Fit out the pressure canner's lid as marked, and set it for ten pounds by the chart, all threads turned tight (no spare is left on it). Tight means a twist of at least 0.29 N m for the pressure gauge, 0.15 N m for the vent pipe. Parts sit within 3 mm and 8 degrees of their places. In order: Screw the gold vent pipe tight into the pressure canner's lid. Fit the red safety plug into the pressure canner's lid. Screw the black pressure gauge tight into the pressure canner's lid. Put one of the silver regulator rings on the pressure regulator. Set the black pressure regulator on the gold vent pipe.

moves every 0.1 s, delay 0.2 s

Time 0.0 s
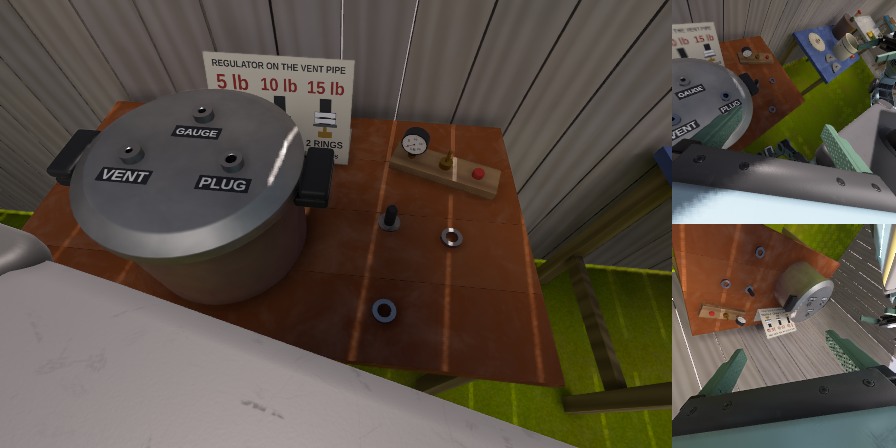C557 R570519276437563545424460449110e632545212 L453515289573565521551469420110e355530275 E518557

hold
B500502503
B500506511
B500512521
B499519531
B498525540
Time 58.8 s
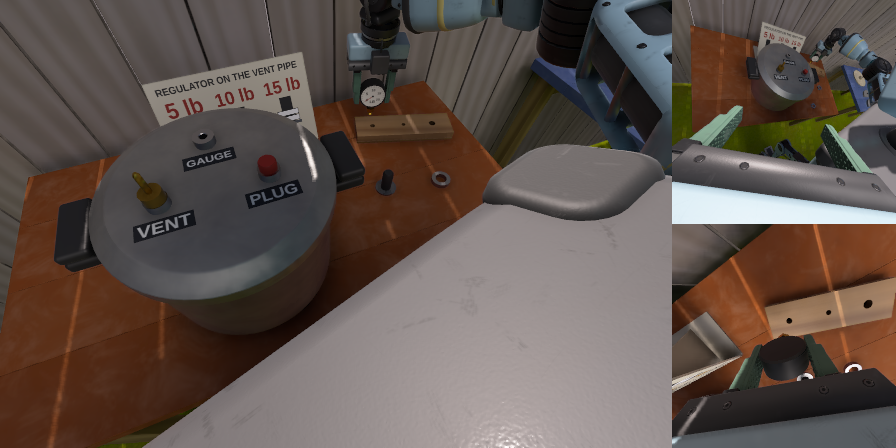C557 R516606400500600500600500506055e563535342 L426515232525565572595469495110e381530143 E464557

R468458468500496500500e498477497
R467459467500495500500
R466461466499495500500
R465462466499495500500
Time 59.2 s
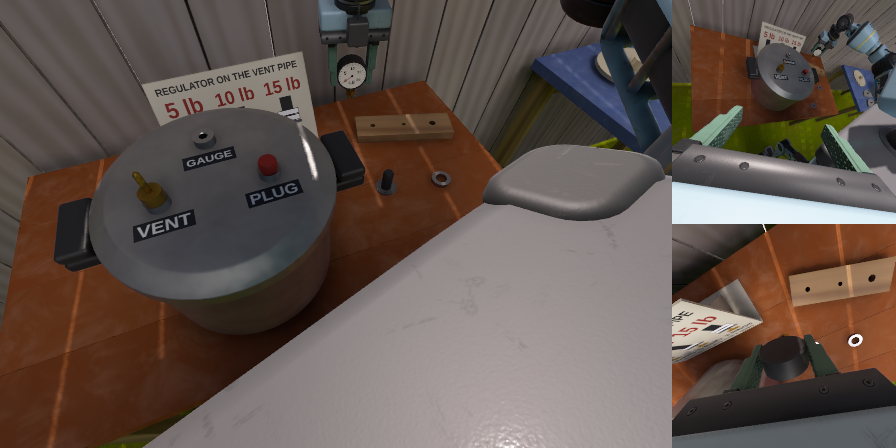C557 R503587387500600500599500513055e565524341 L426515232525565572595469495110e381530143 E464557

R464464465500494500500
R464465464500494500500e479479495
R464466463499495500500e475479494
R463468463499495500500e472481493
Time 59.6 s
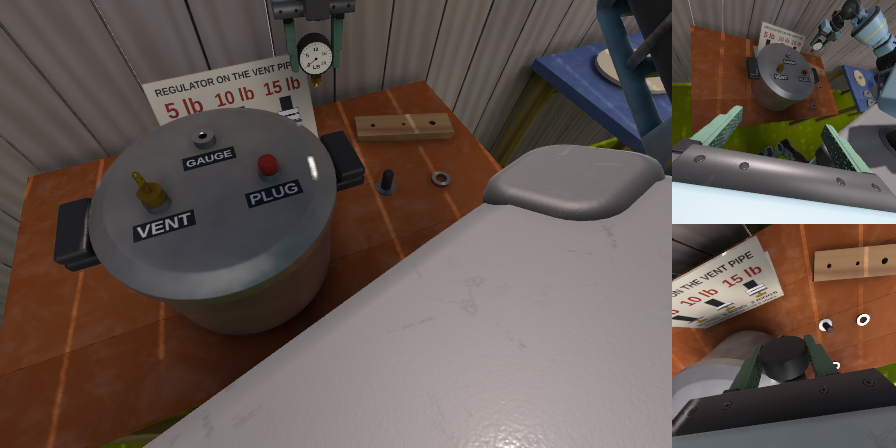C557 R487571372500600500598500521055e559516340 L426515232525565572595469495110e381530143 E464557

R462470463500495500500
R461471462500496500500
R461475461500496500500
R463482463500496500500
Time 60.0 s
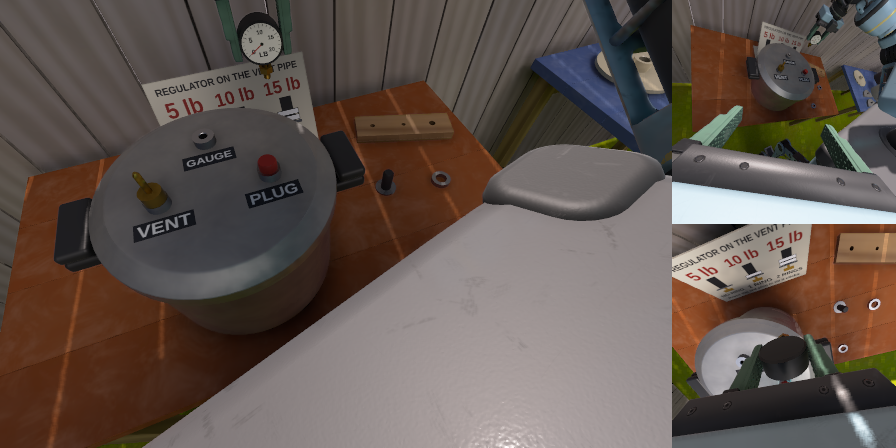C557 R470557356500600500596500528055e547507337 L426515232525565572595469495110e381530143 E464557

R467489468500497500500e471490487
R474500474
R481509482500499501500
R490513490
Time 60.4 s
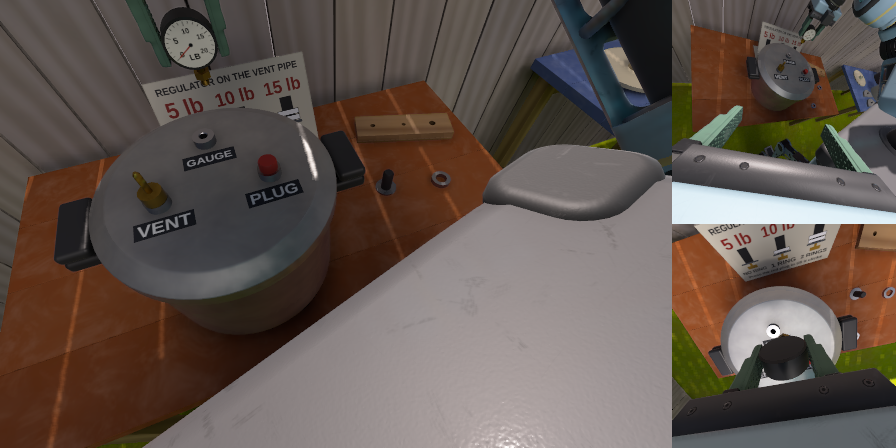C557 R455550341501600500594499533055e532502332 L426515232525565572595469495110e381530143 E464557

R497512497
R500507500
hold
hold
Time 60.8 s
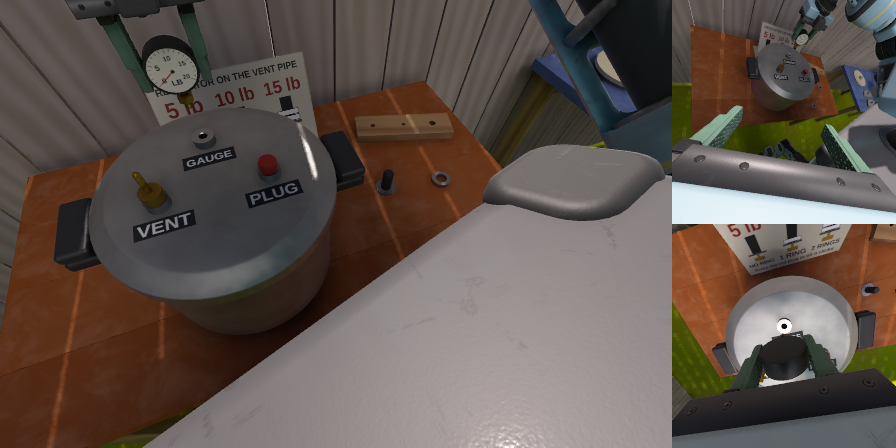C557 R451555337500600500594500533055e528504331 L426515232525565572595469495110e381530143 E464557

R500509501
R500519501
R500522501
R500519501
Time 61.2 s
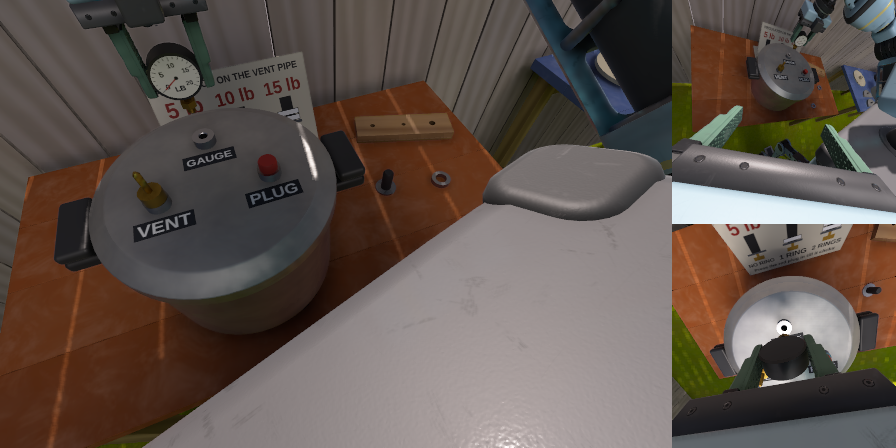C557 R451558338500600500594500534055e528505332 L426515232525565572595469495110e381530143 E464557

R500515500
R500511500
R500509500
R500507500
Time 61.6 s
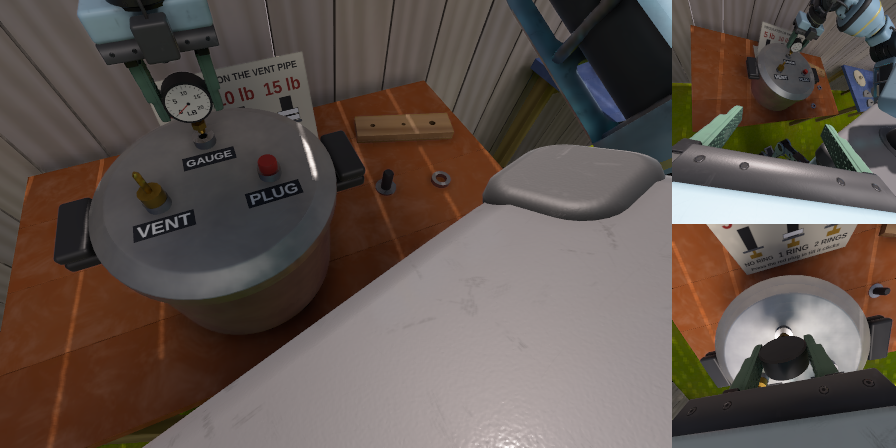C557 R451566338500600500594500534055e528509333 L426515232525565572595469495110e381530143 E464557

R500505501
hold
hold
R501502502500513499500e499496498
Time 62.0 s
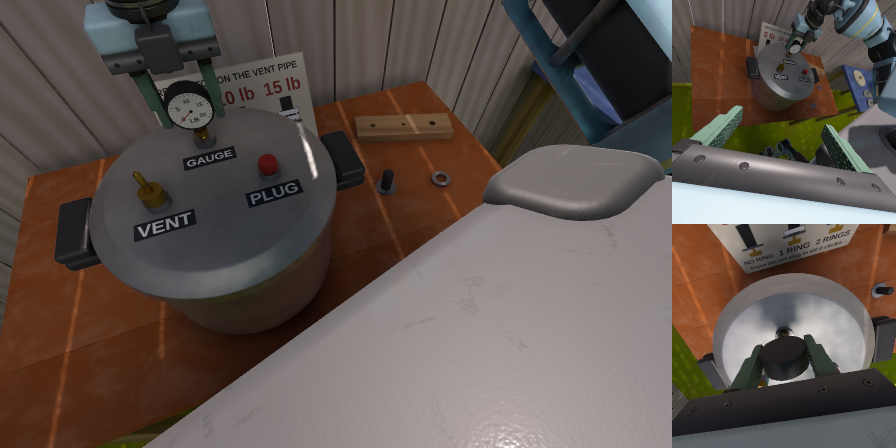C557 R451568338500600500594500534055e528510334 L426515232525565572595469495110e381530143 E464557

R501501502500527499500
R501501502499541499500
R501501501499551499500
R501501501499555499500e499491496
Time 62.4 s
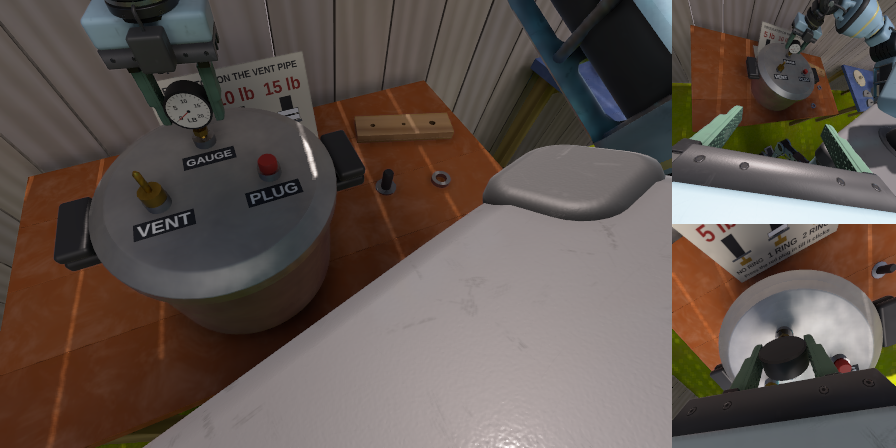C557 R451567338500600500600500508055e528508333 L426515232525565572595469495110e381530143 E464557

R501501501499556500500
R501501501499556500500
R501501501498556500500e499489495
R500501501498556500500
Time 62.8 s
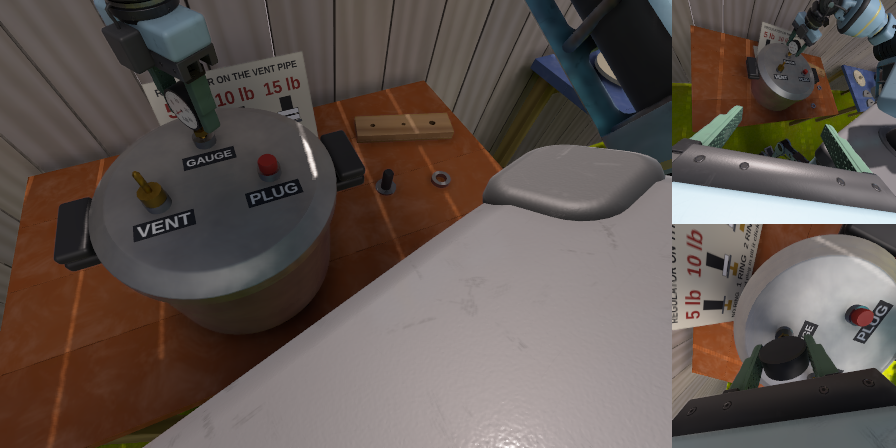C557 R451567338499600501574501433055e528505332 L426515232525565572595469495110e381530143 E464557

R500501501498556500500
R500501500498556500500
R500501500498556501500e498490494
R500501500498556501500
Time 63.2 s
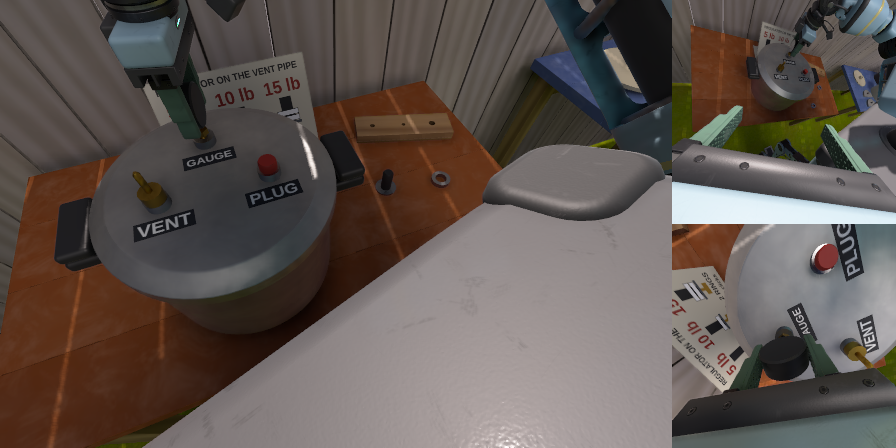C557 R451568338500600501500501400055e527500329 L426515232525565572595469495110e381530143 E464557

R499501500498556501500
R499501500498556502500e497489492
R499501500498555502500
R499501501499555502500
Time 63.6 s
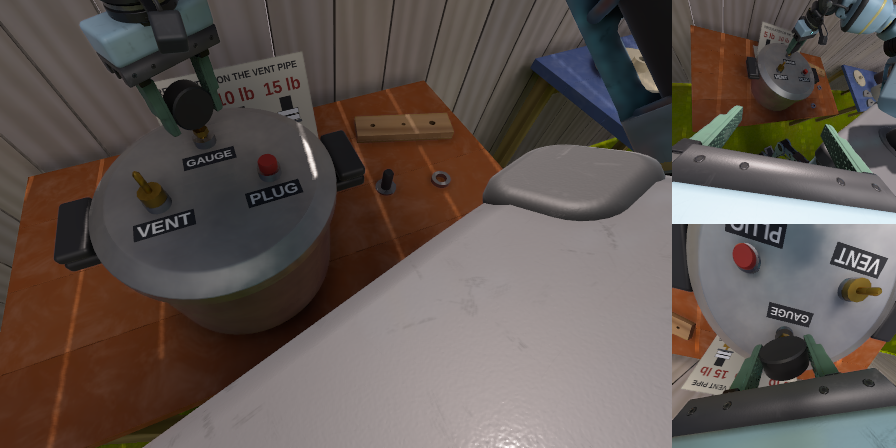C557 R451568337501600502425502433055e526496326 L426515232525565572595469495110e381530143 E464557

R498501501499555502500
R498501501499553502500
R498501501500551502500
R498501501500551502500e499494495
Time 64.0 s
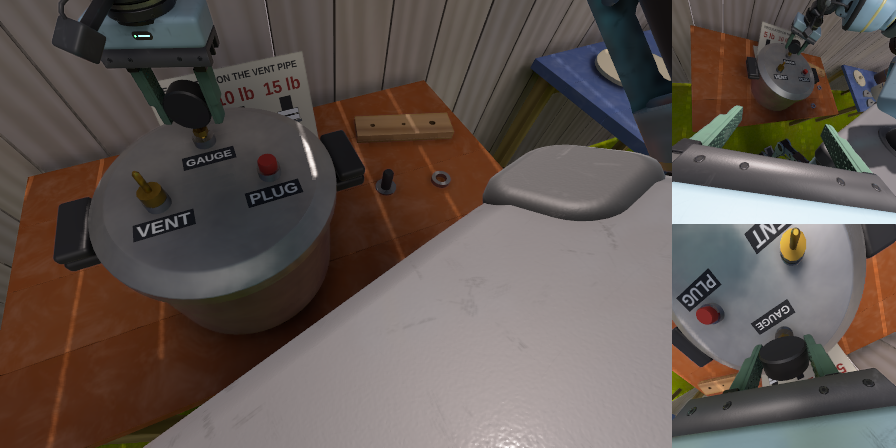C557 R451568337502600501401502510055e523491322 L426515232525565572595469495110e380530144 E464557

R498501501500551502500e502499501
R499501501500545502500e504503505
R499501501500537502500e506507509
R499501501501524501500e506508509
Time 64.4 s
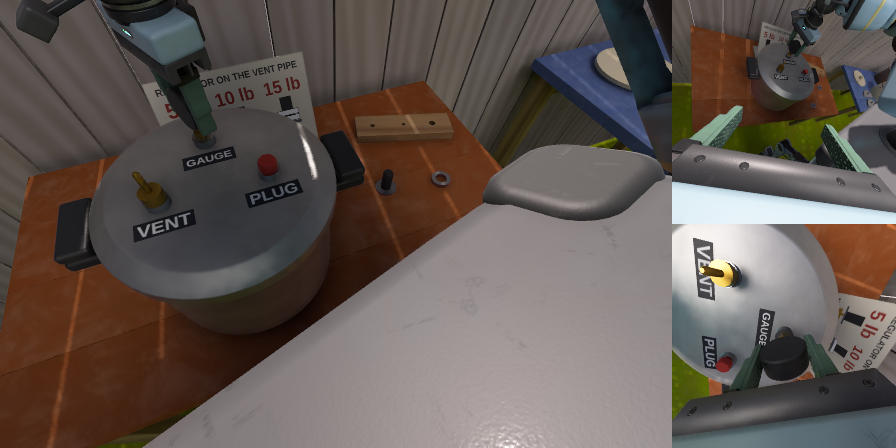C557 R451568337502600500435501576055e522489320 L426515232525565572595469495110e381530143 E464557

R499501501501510501500
hold
hold
R499501501501499501515
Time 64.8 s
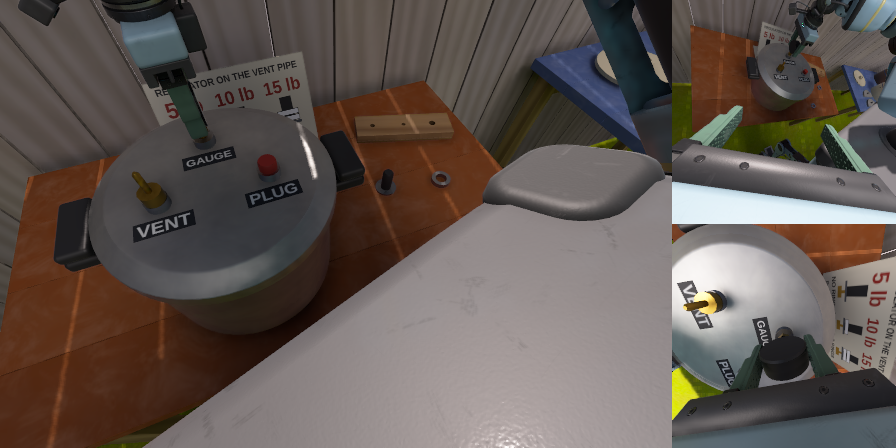C557 R451568337501600500459501591055e523492322 L426515232525565572595469495110e381530143 E464557

hold
hold
hold
R500499500500496501500
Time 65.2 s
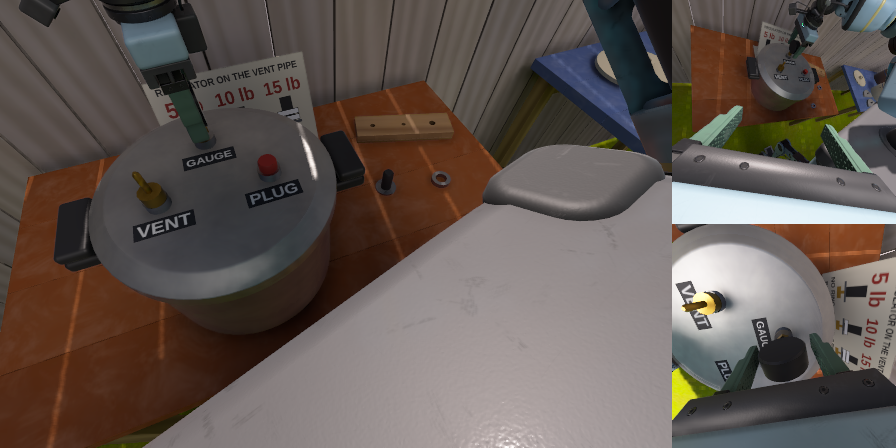C557 R451568337501600500459500591070e523492322 L426515232525565572595469495110e381530143 E464557

R500500500500483500500e506512511
R500501500500469500500e508522518
R501501501500457500500
R501500501501449500500
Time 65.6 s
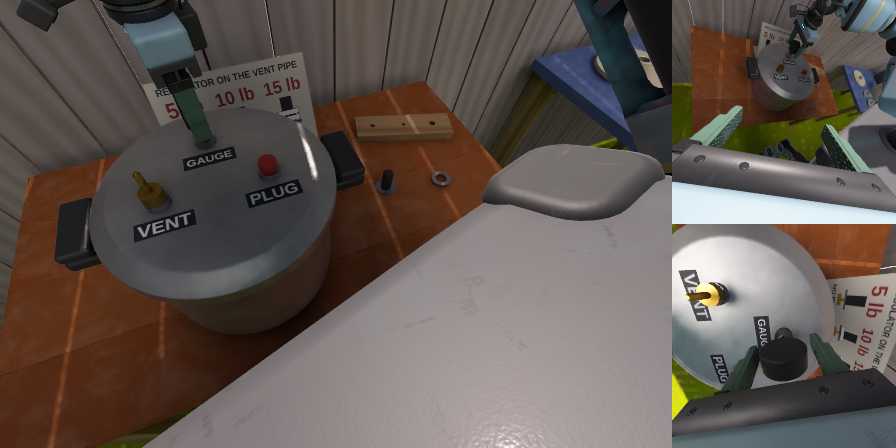C557 R451568337501600500443500582070e524494324 L426515232525565572595469495110e381530143 E464557

R500499500501445501500
R500500499500445500500
R500500500500445500500
R500500501500445500500
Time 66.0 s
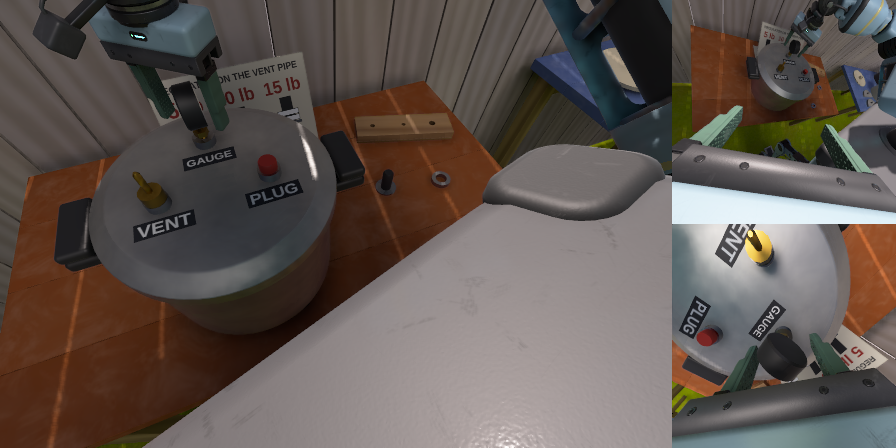C557 R451568338500600501402500520070e527501329 L426515232525565572595469495110e381530143 E464557

R500501500501445500500e501508504
R500500500501445501500
R500500500500445500500
R501500501500445500500
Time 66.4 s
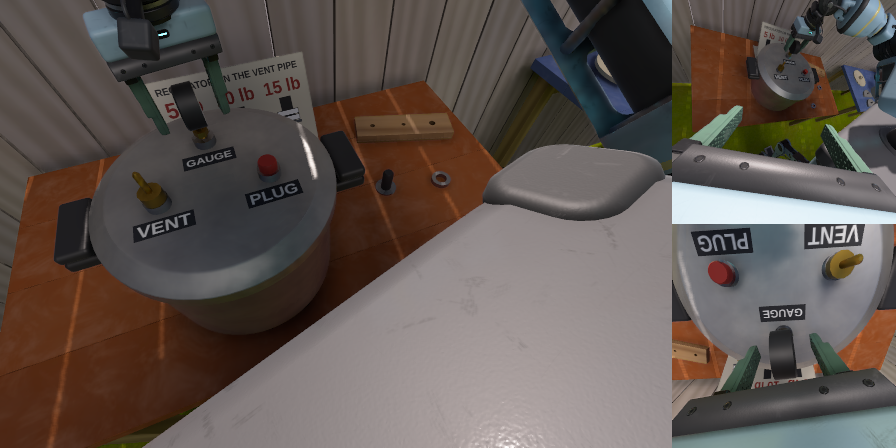C557 R451568337500600501419500441070e528505332 L426515232525565572595469495110e381530143 E464557

R500501500500445500500e501505502
R500500499500445500500
R500500499500445500500
R500500500500445501500
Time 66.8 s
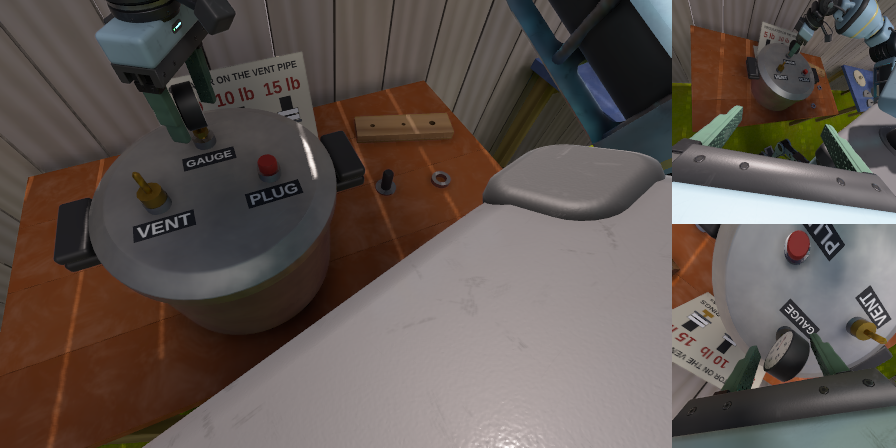C557 R451568338500600500489500401070e528509333 L426515232525565572595469495110e381530143 E464557

R500500501501445501500
R500500500501445500500
R500500500500445500500e499505501
R500500500500444500500
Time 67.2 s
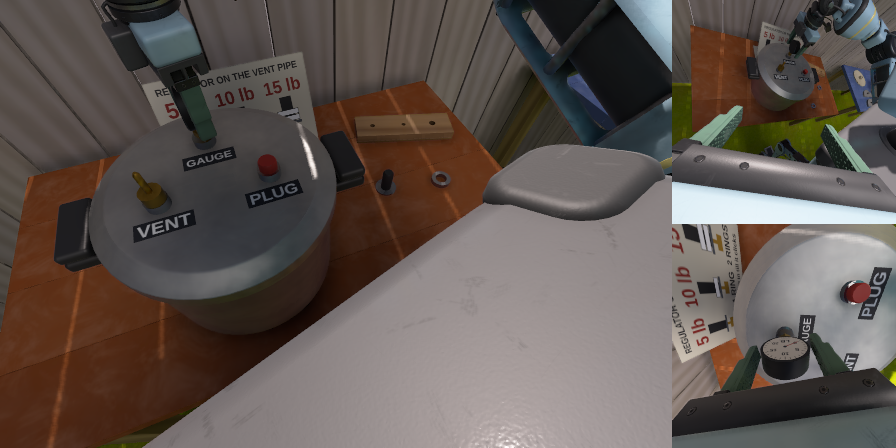C557 R451568338500600500566500425070e528513335 L426515232525565572595469495110e381530143 E464557

R501500500500444500500
R501500500500447500500e501503501
R500501500500454500500e499498499
R500500500500464500500
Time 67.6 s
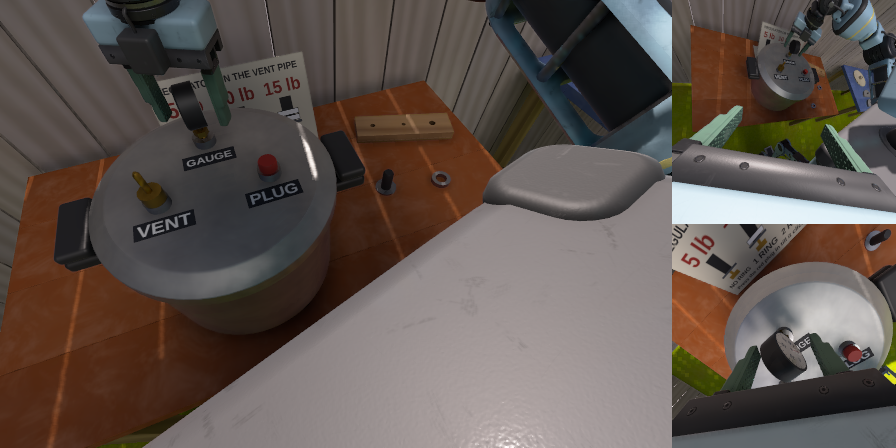C557 R451568337500600499600500499070e528515335 L426515232525565572595469495110e381530143 E464557

R500500500500480500500
hold
hold
R500500500500500500460
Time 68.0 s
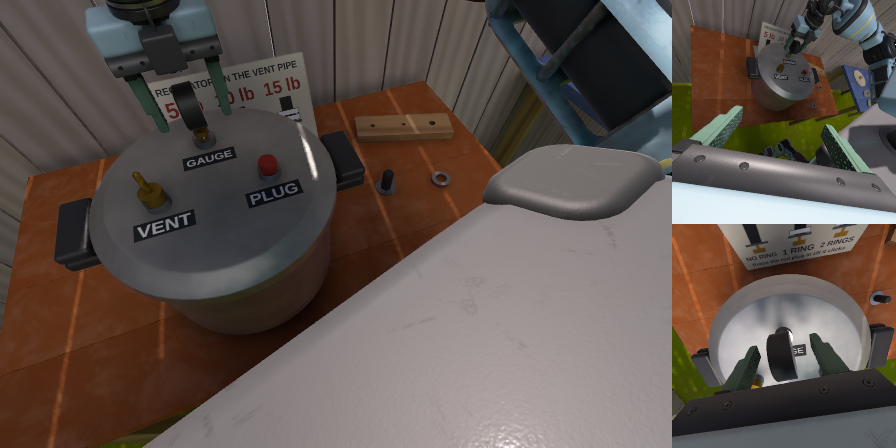C557 R451568338501600499591500542070e528515335 L426515232525565572595469495110e381530143 E464557

R500500500500500500460
R500500500500501500460
R500501500500501500460
R500500500500500500462
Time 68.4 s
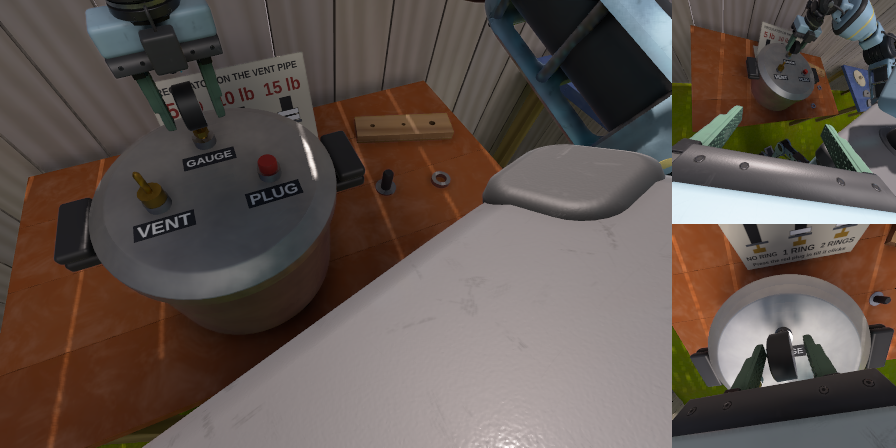C557 R451568338501600499591500542045e528515335 L426515232525565572595469495110e381530143 E464557

hold
R501500501500504500500
R501501501500521500500
R501501501500540500500
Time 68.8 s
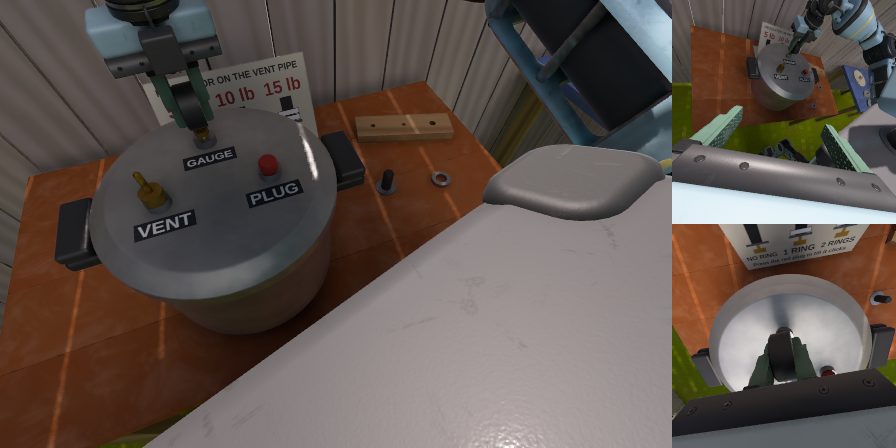C557 R451568337500600499591500541023e528515335 L426515232525565572595468495110e381530143 E464557

R501501500500550500500e502494499
R501501500500554500500
R500501500500556500500
R500501500500556500500e500491497
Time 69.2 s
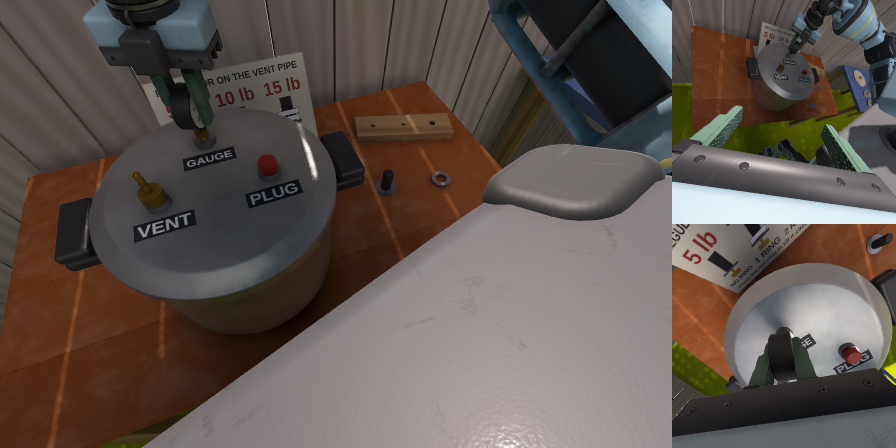C557 R451568338500600500598500482023e528514335 L426515232525565572595469495110e381530143 E464557

R500501501499555500500
R500501501499555500500
R500501501499556500500
R499501501499556500500e499490496
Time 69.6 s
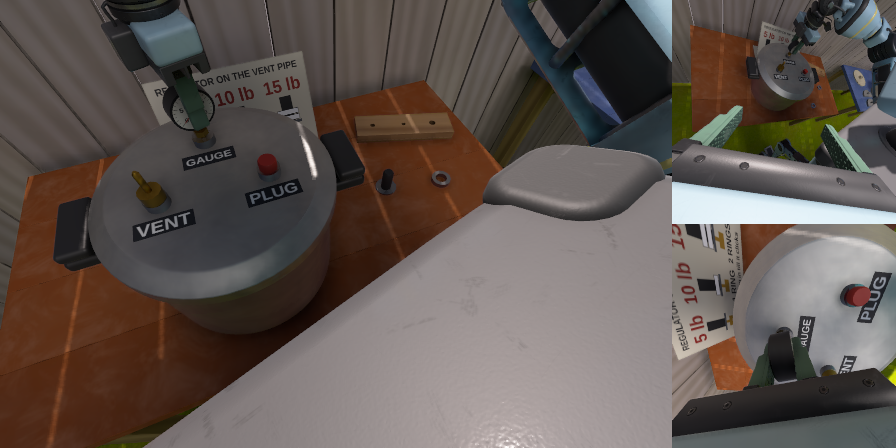C557 R451568338500600500553500415023e528510334 L426515232525565572595469495110e381530144 E464557

R499501501499555500500
R499501501499555500500
R499501502499556500500
R499501502499556500500
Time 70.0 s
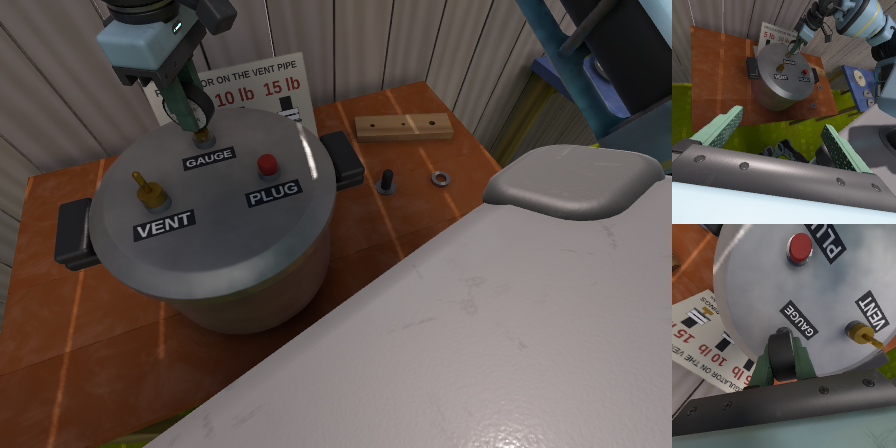C557 R451568337500600501473501404023e528507333 L426515232525565572595469495110e381530143 E464557

R499501502499556501500e499490495
R499501502499555501500
R499501502499555501500
R499501502499556501500
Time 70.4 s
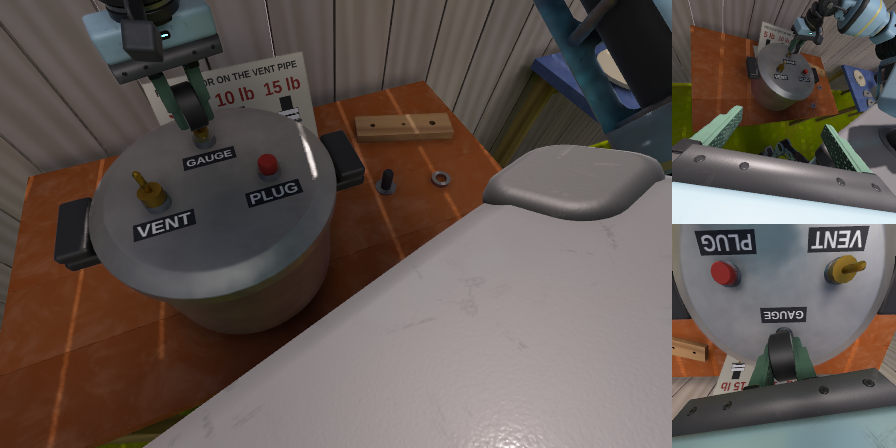C557 R451568337500600501410501456023e528503331 L426515232525565572595469495110e381530143 E464557

R499501502499556501500
R500501502499555501500e498488493
R500501502499555501500
R500501502499555501500
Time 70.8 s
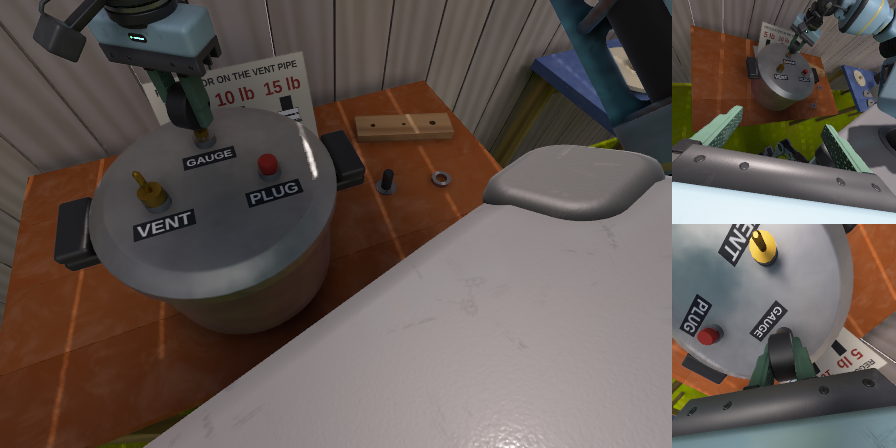C557 R451568337501600501407501537023e526499328 L426515232525565572595469495110e381530144 E464557

R500501502499552501500e501499499
R500501502499544501500
R500500502499526501500
hold
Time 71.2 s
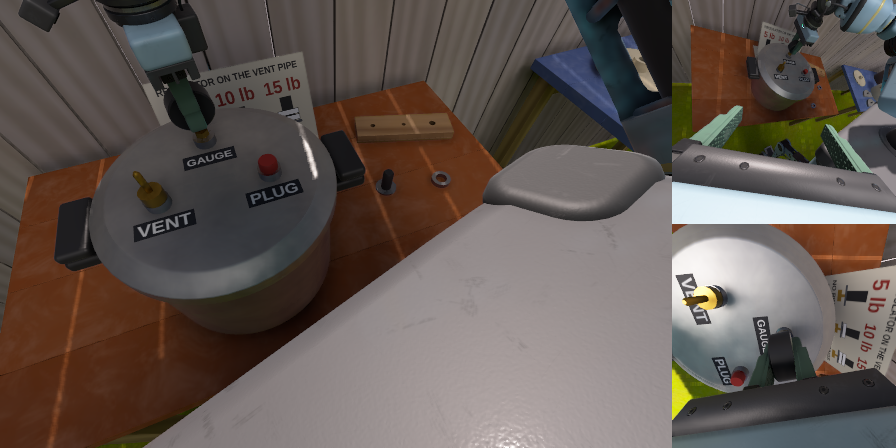C557 R451568337502600501460500592023e525495325 L426515232525565572595468495110e381529143 E464557

hold
R501500502500500501540
R501500502500500501540
R500500500499500501540
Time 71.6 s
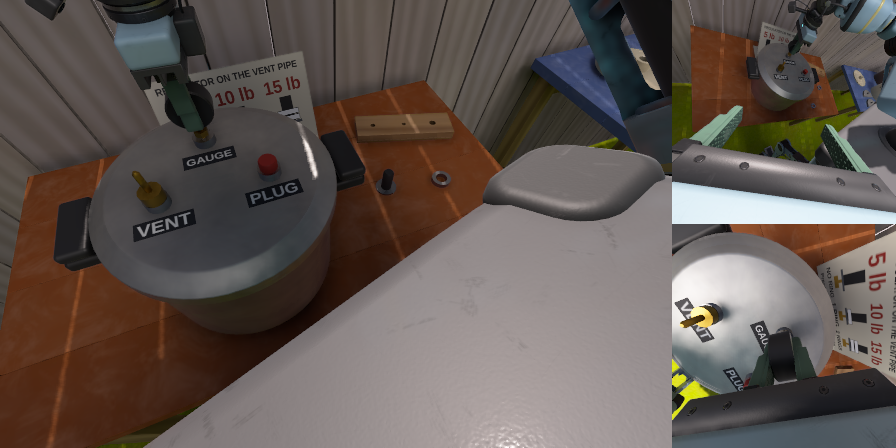C557 R451568337502600500475500597024e524494325 L426515232525565572595469495110e381530144 E464557

hold
hold
hold
hold
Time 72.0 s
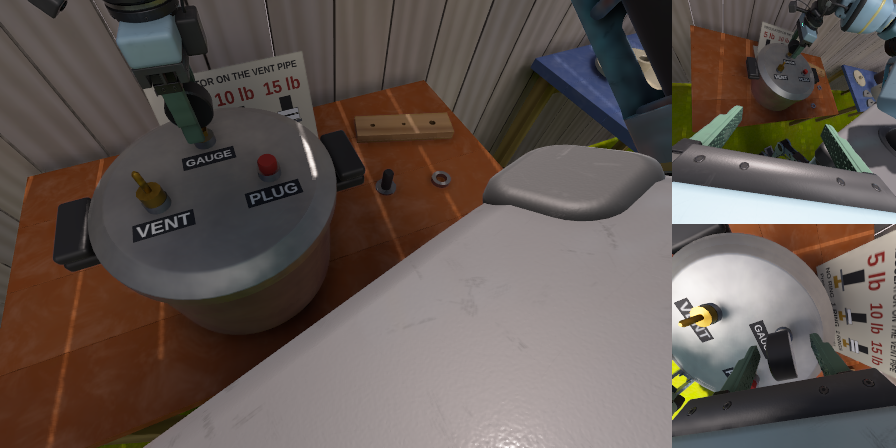C557 R451568338501600500475500597070e525495325 L426515232525565572595469495110e380530143 E464557

R500501500500490500500
R500500500501475500500
R500500500501462500500
R500500500500452500500
R500500500500447500500
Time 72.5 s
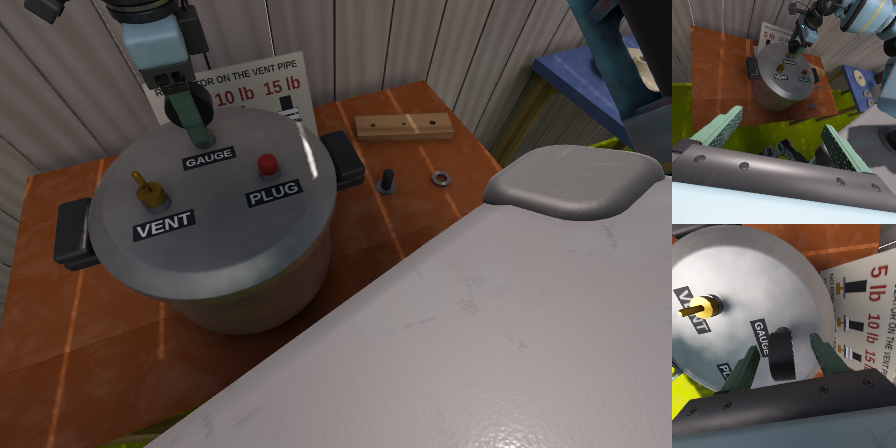C557 R451568338501600500458500591070e525496326 L426515232525565572595469495110e381530143 E464557

R500500501500445501500
R500500500500445500500
R500500500501445500500e502508505
R500500500501445501500
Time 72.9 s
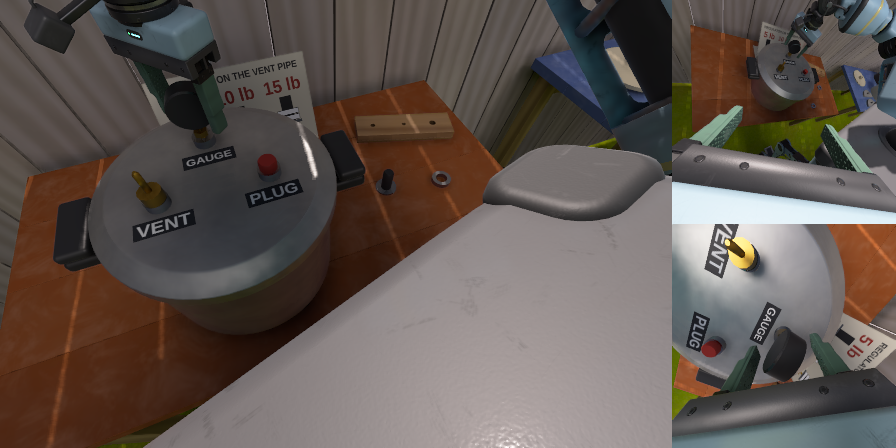C557 R451568338500600500407500536070e527501329 L426515232525565572595469495110e381530143 E464557

R500500500500445500500
R500501500500445500500
R500500500500445500500e501507503
R500500500501445500500
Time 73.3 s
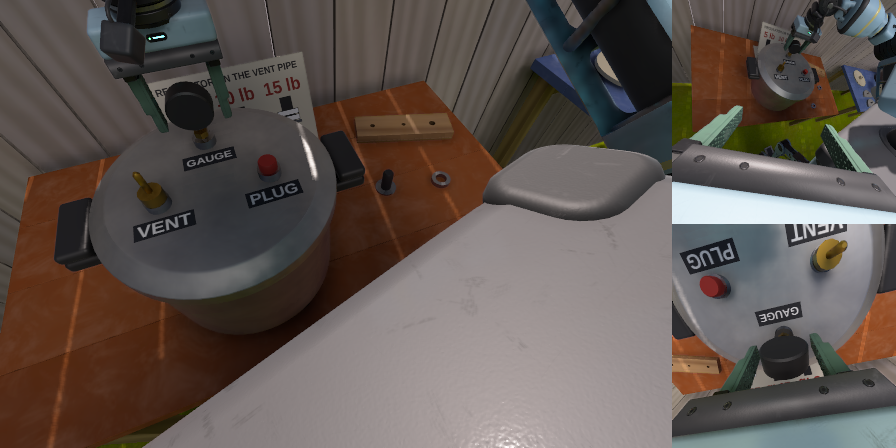C557 R451568338500600500411500455070e528505332 L426515232525565572595469496110e381530143 E464557

R500500500500444501500
R500500500500444500500
R500500500500445500500e500506502
R500500500501445500500
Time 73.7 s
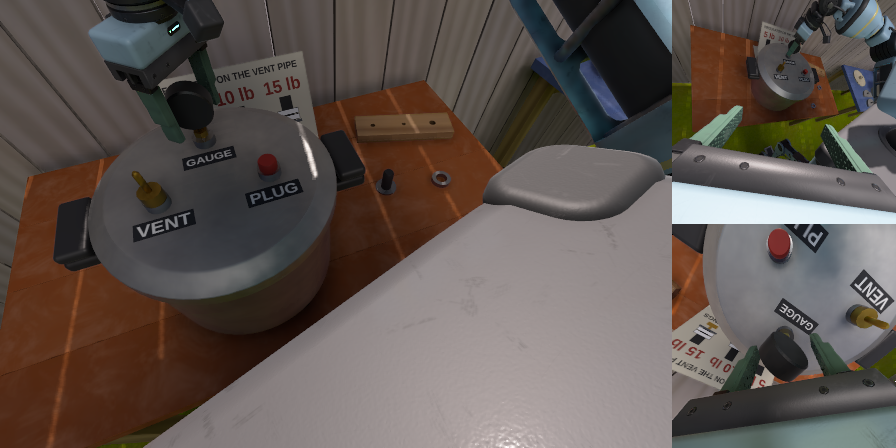C557 R451568338499600500473500404070e529509333 L426515232525565572595469495110e381530143 E464557

R500500500501445501500
R500500500500445500500
R501500500500445500500e499506502
R500500500500445500500
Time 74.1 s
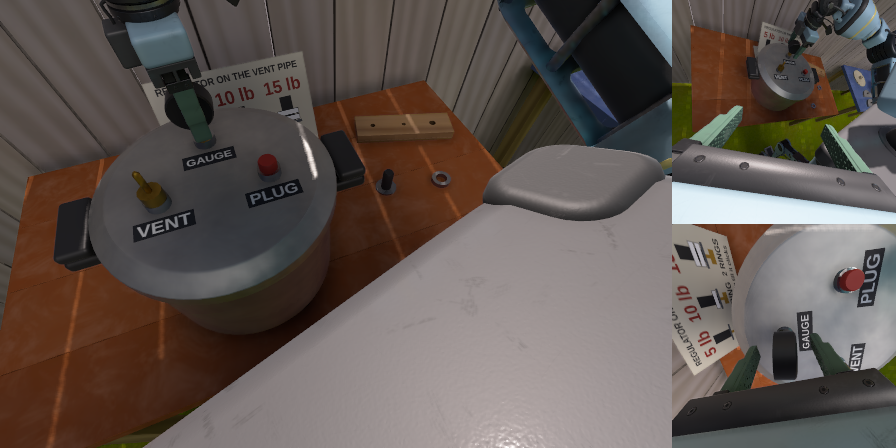C557 R451568338499600500554501416070e529512335 L426515232525565572595469495110e381530143 E464557

R500501500500445500500
R500501500500450500500
R500500500500458500500e500501500
R500500500500472500500
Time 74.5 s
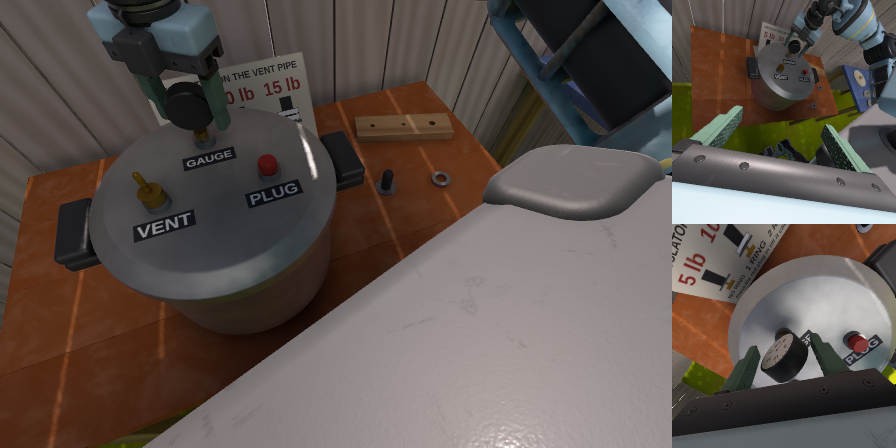C557 R451568338500600499598500483070e528516335 L426515232525565572595469496110e381530143 E464557

R500499500500488500500
hold
R500500500500500500460
R500500500500500500460
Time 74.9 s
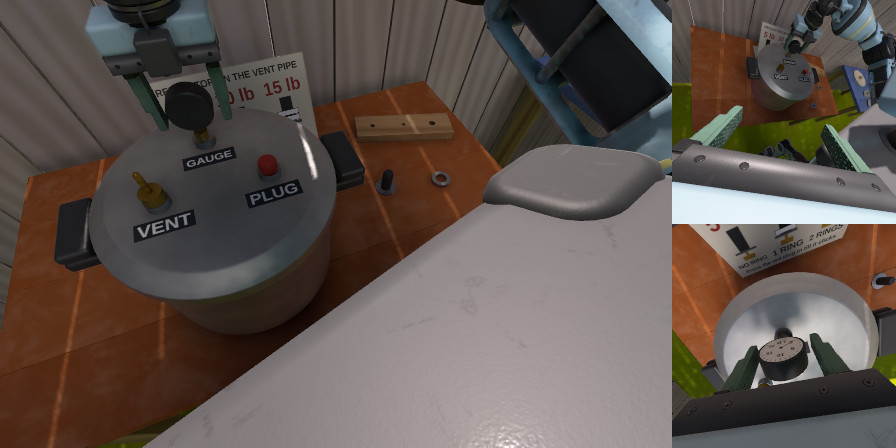C557 R451568338500600499597500526070e528516336 L426515232525565572595469495110e381530143 E464557

R500500500500500500460
R501500500500501500460
R501500500500501500490
R501500500500509500490
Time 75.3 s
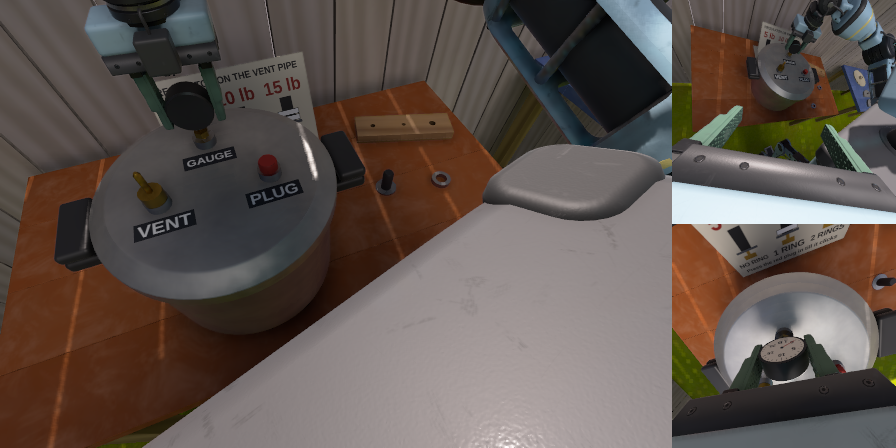C557 R451568338500600499597500526055e528516336 L426515232525565572595468495110e381530143 E464557

R501500500500522500490
R501501500500537500500
R501501500500548500500
R501501500500554499500
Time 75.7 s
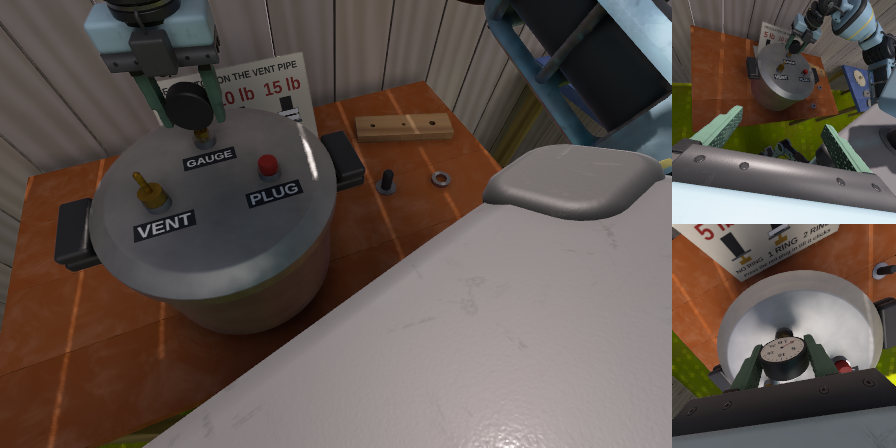C557 R451568338500600499599500511055e528516335 L426515232525565572595469495110e381530143 E464557

R500501500500555499500e500491497
R500501500499555500500
R500501500499555500500
R499501500499556500500
